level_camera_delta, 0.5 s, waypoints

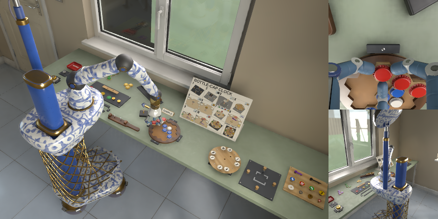R 7 1321 1261, -1 100 -1, 88 1 47, 30, tips 0 -24 133, 20 10 132, -20 10 132. Base. Camera 1352, 4 69 73, 100 -6 0

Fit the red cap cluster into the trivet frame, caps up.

R510509494500500500485t500510495i488492491m511492493 B500500500
